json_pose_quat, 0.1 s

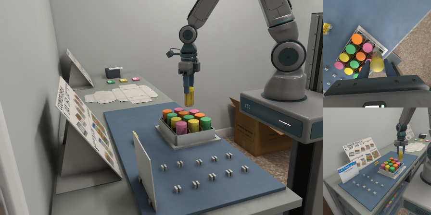R 368 -203 177, 1 0 -100, -73 -69 0, 40. Camera 827 777 467, -31 -90 -32, -94 34 -5
{"arm": {"position": [0.368, -0.203, 0.177], "rotation": [0.000, -0.919, 0.395, -0.003], "gripper": 0.040}}

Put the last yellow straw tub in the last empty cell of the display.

{"arm": {"position": [0.368, -0.202, 0.157], "rotation": [0.001, -0.919, 0.394, -0.002], "gripper": 0.037}}
